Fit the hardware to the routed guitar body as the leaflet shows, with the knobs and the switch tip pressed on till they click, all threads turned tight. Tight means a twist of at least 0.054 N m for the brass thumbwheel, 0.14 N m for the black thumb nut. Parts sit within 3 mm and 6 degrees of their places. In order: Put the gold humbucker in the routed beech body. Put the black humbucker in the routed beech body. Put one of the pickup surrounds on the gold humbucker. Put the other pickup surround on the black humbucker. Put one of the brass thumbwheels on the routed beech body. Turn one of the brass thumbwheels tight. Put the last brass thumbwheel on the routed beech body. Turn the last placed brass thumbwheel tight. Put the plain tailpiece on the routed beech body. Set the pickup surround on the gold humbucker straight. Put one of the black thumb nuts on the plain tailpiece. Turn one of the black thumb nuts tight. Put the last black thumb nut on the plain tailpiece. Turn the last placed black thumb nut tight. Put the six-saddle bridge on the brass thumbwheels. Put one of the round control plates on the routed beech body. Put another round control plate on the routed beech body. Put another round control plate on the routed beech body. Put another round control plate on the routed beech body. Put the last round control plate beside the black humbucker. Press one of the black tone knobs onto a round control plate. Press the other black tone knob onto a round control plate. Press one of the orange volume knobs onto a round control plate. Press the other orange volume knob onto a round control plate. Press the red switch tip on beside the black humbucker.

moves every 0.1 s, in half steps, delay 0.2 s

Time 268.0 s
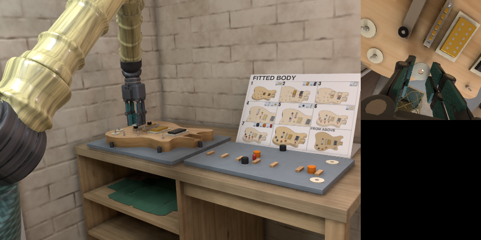C511 R447563588501600499587498451031e461446485

R475510512
R491506506
hold
hold
hold
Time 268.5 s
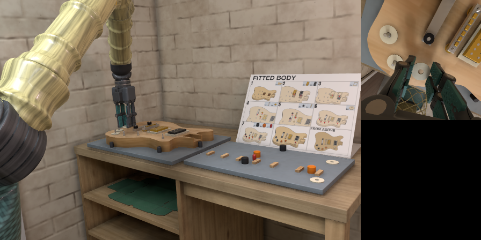C511 R440565591501600499587499451031e457447488

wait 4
R493504488
R488510478
R487510477
R489512481
R495514489
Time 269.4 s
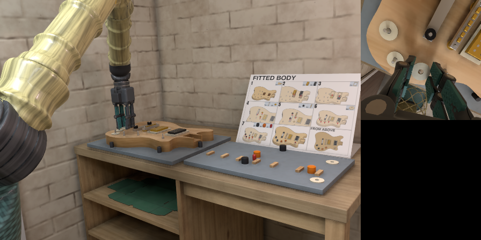C511 R439567588501600499587499451031e456445487

R499516497
R500520500
R498522499
R498516499e507510504
R500508500
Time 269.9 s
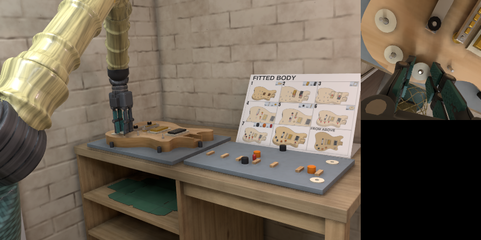C511 R438571586501600499587499451031e456447488

R500504500
hold
hold
R500500500500500500510
hold
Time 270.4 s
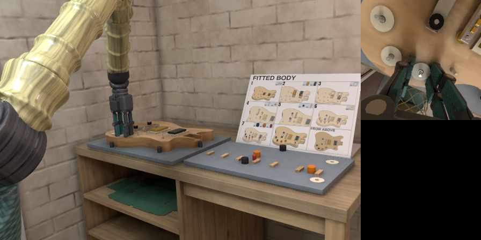C511 R438573586501600499587499451031e457448488

hold
hold
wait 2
R500486500
R501470498
R513454492
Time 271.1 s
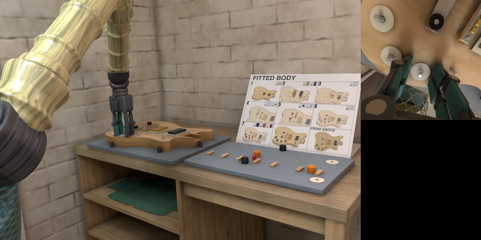C511 R438573586501600499587499451041e457447488

R530448484
R559462469
R583482457500498500500e556484451
R593496449e566492447
R595500450500498500503
